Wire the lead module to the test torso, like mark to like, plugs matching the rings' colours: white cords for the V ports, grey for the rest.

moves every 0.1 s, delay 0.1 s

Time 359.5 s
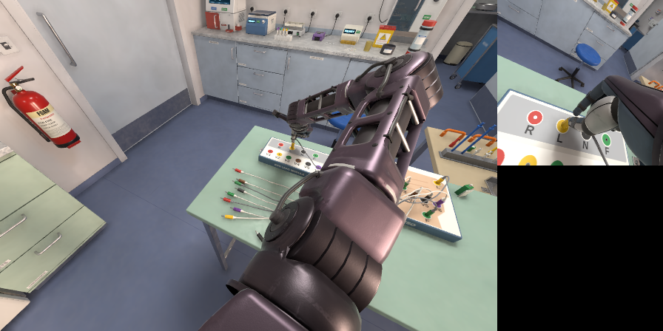C548 R545623394490599509566500575000t513532604i514547605m505536562r491533555l482533550e563539325 E444548

Rt500504500
Rt500506500i501494499
R499500499i501493498
Rt500507499i501495499
Rt501513495i502486495m500500499r500500499l501500499
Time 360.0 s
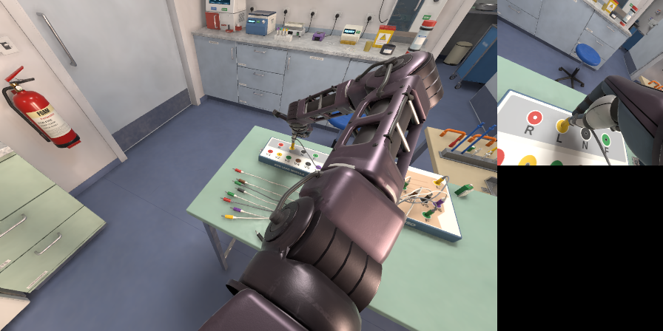C548 R545623394490599510566500575000t512535606i514545606m505536562r491533555l482533550e563539325 E444548

Rt503524490i505476489m500500497r500500498l501500498
Rt504531485i507470483r500500497
Ri506471483m500500497l501500498
R499503499m500500497r500500498l501500498
R499505499r500500498
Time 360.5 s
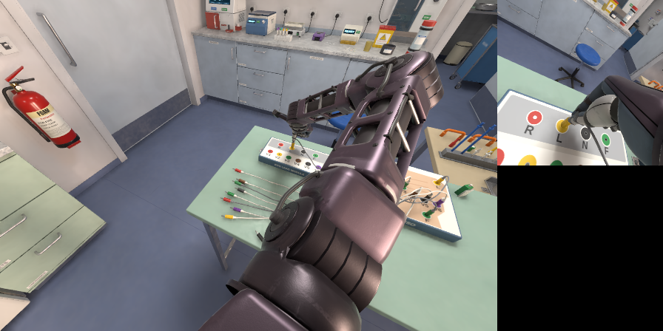C548 R545623394490599510566500575000t512536605i514543606m505536559r492533553l483533548e563539325 E444548

R499508499m500500497r500500498l500500498
R499512500r500500498l500500498
R498515500m500500497r500500498
R498517499r500500498l500501498
R499514500r500501498
